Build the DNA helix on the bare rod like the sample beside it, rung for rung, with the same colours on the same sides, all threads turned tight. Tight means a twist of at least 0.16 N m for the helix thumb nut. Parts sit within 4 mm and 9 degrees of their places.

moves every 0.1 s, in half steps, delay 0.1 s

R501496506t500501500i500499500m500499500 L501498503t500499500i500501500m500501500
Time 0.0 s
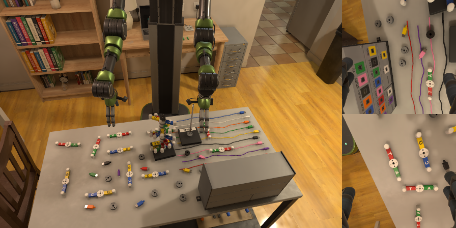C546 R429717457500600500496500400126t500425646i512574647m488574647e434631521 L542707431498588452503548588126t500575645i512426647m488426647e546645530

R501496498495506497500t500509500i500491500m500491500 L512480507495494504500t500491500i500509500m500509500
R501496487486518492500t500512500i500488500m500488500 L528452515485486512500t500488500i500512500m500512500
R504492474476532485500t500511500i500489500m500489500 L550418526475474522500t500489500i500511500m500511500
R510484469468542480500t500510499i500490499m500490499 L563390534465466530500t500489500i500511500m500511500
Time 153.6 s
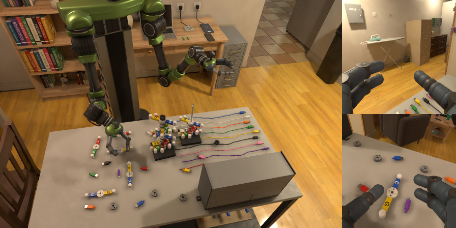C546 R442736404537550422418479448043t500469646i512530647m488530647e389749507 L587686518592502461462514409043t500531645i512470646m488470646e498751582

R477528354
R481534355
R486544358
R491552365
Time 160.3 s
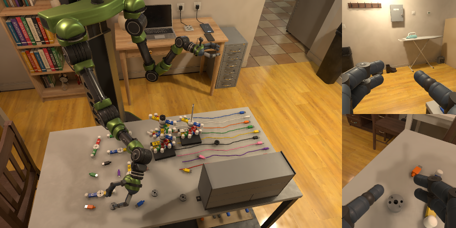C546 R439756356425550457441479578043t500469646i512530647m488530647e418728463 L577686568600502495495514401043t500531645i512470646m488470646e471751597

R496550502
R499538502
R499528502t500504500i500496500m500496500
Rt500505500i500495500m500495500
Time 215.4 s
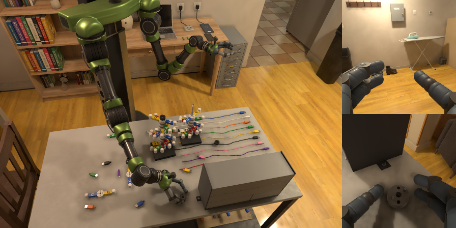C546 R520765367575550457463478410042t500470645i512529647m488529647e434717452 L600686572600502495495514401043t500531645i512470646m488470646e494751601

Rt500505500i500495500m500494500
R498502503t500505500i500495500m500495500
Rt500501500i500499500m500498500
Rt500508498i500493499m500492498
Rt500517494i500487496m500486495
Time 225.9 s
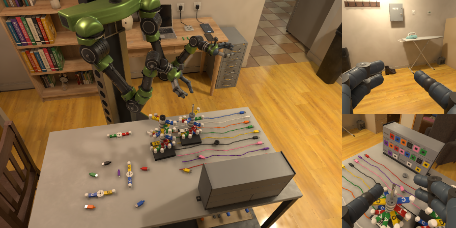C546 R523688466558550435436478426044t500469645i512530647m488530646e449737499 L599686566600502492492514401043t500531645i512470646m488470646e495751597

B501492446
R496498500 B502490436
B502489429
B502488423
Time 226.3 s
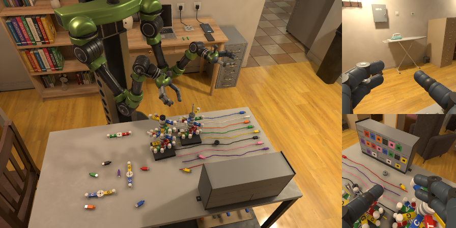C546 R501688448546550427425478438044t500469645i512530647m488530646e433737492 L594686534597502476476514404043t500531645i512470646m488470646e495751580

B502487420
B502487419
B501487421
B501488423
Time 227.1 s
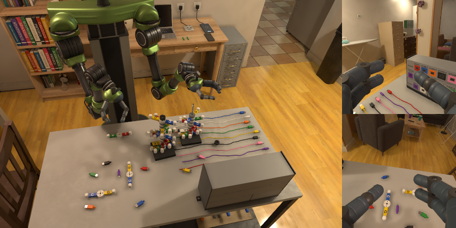C546 R435688417512550414406479474044t500469645i512530647m488530646e392737486 L555686458578502438438514423043t500531645i512470646m488470646e485751542

B501495469
B501497482
hold
hold
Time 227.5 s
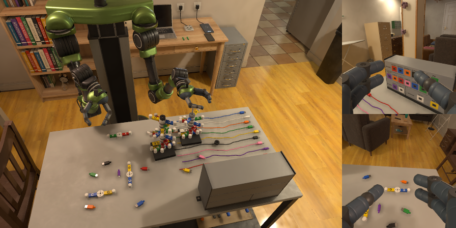C546 R421688415505550413404479482044t500469645i512530647m488530646e386737487 L544686446573502432432514428043t500531645i512470646m488470646e482751537

hold
hold
hold
hold
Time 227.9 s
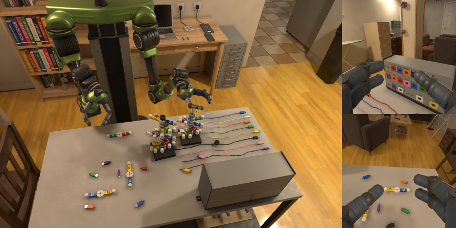C546 R422688415505550413404478482044t500469645i512530647m488530646e386737487 L544686446573502432432514428043t500531645i512470646m488470646e482751537

hold
hold
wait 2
R494524482500490500500
R491552461500476500500
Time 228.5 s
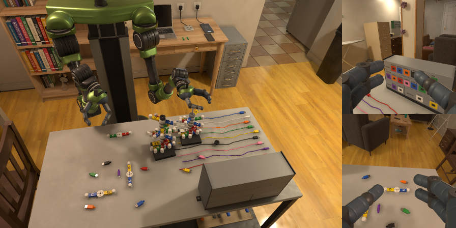C546 R422689415506550413404478481044t500469645i512530647m488530646e386737487 L544686446573502432432514428043t500531645i512470646m488470646e482751537

R485584437500460500500
R482602426500448500500
R480612417501442498500
R481616416501438498500
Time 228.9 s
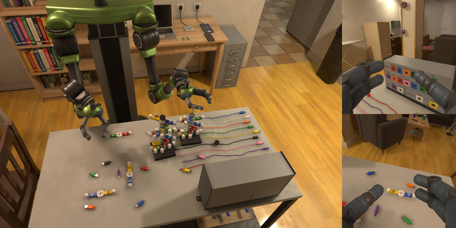C546 R420705402529550419413478455044t500469645i512530647m488530646e373742489 L544686446573502432432514428043t500531645i512470646m488470646e482751537

R482614414499438497500
R482614414498440499500
R482614414498444499500
R482614414500448500500
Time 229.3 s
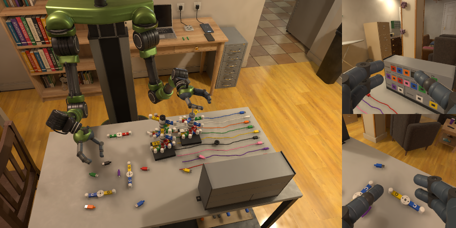C546 R418726387557550434435478427044t500469645i512530647m488530646e365740484 L544686446573502432432514428043t500531645i512470646m488470646e482751537

R485616418500452500500
R487616426500458500500
R489606449500468500500
R493590470500476500500
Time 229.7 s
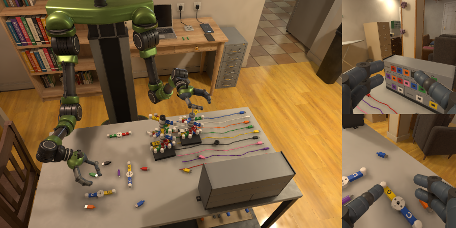C546 R416746374572549452456479413044t500469645i512530647m488530646e363730471 L544686446573502432432514428043t500531645i512470646m488470646e482751537

R496556488
R498526496499494502500
hold
hold
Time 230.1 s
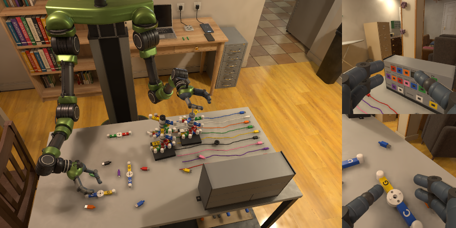C546 R416753372575549456462478410044t500469645i512530647m488530646e362727468 L544686446573502432432514428043t500531645i512470646m488470646e482751537

hold
R512522496
R521546492500498500500
R523560493
R514556497
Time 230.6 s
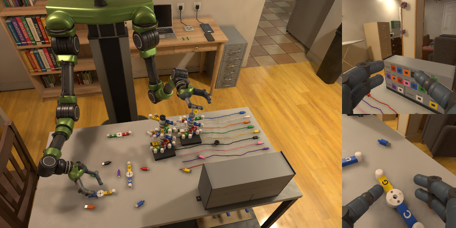C546 R418758371575550456462478410044t500469645i512530647m488530646e363725466 L544686446573502432432514428043t500531645i512470646m488470646e482751537

R504544500
R501532503t500504500i500496500m500496500
Rt500505500i500495500
Ri500495500m500496500
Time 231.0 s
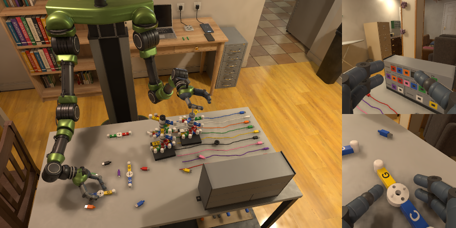C546 R419766371575549457462478410041t500470645i512528647m488529646e364725465 L544686446573502432432514428043t500531645i512470646m488470646e482751537

R499504502t500505500i500495500m500496500
Rt500505500i500496500m500496500
Rm500496500
Ri500497500m500498500
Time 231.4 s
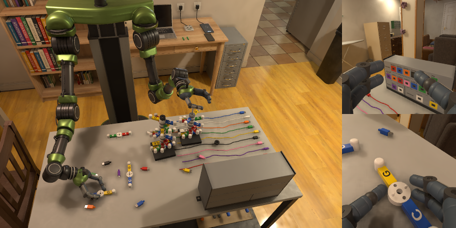C546 R419766371576549457463478410031t500476645i512522647m488524646e364724465 L544686446573502432432514428043t500531645i512470646m488470646e482751537

Rt500513496i500490497m500490498
R499500502t500522491i500483494m500483495
R499490502m500483494
R498474503500502500500t500514495i500493498m500484495
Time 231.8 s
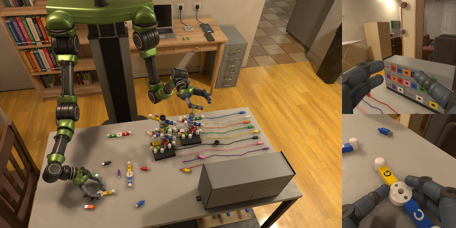C546 R419766371575550457462478410019t500482643i512511643m488525647e364725465 L544686446573502432432514428043t500531645i512470646m488470646e482751537

R500452504500506500500t500504500i500503502m500486497
R503436507500516500500t500498502i500509504m500490498
R515422514500532500500t500497502i500510504m500493499
R528416527500550500500
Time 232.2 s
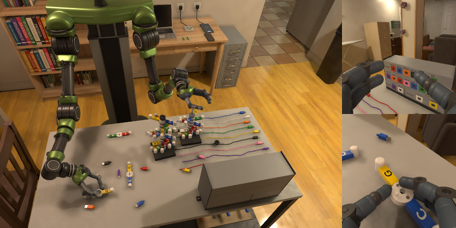C546 R419759371572550453457478412022t500480645i512512644m488525647e364729470 L544686446573502432432514428043t500531645i512470646m488470646e482751537

R540410541500562500500
R550406552498568499500
R554404557498570499500t500501499i500501500
R555404560498572499500i500502500m500496499
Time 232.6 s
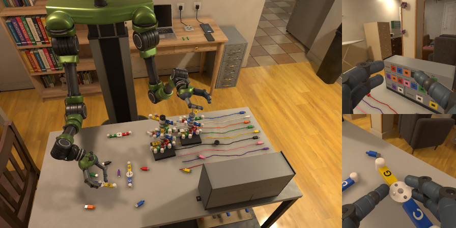C546 R426743377550551430429478433026t500478646i512517646m488524647e370741486 L544686446573502432432514428043t500531645i512470646m488470646e482751537

R554406561499572497500t500501500m500497499
R553408563499572497500t500501500
R552410565499570497500t500502500m500497499
R552410565498570499500
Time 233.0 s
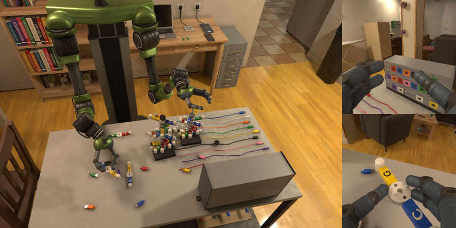C546 R435728387516551415407478469027t500477646i512518646m488523647e379743494 L544686446573502432432514428043t500531645i512470646m488470646e482751537

R550410564498572499500
R548410563498572499500
R546410563500572500500t500501499
R545410565500572500500
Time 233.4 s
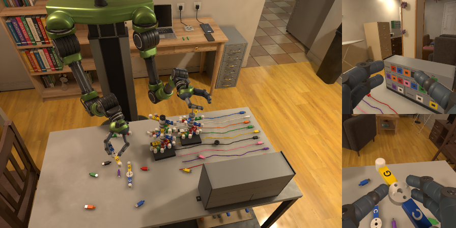C546 R443712398480550416403479510027t500477646i512519646m488524647e396737494 L544686446573502432432514428043t500531645i512470646m488470646e482751537

R545408565500572500500m500498499
R545406565498570499500t500504499i500499500m500496499
R539414559498560499500t500505499i500497500m500495499
R531428552500548500500i500498499
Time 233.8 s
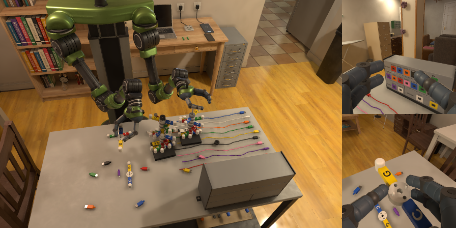C546 R451697409448550431415479549027t500477645i512518646m488523647e417722493 L544686446573502432432514428043t500531645i512470646m488470646e482751537

R517454534500528500500
Rt500502500i500501500m500496499
hold
Rm500495499
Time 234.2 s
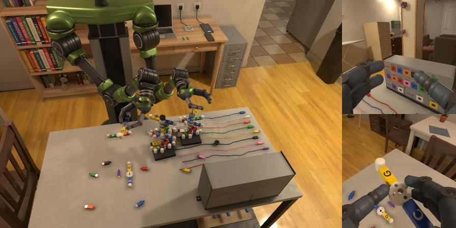C546 R454689415437550441425479562026t500478645i512517646m488524647e422716493 L544686446573502432432514428043t500531645i512470646m488470646e482751537

Rm500496499
R499498502
Rt500502499 B498504500
Rm500497499 B496512500
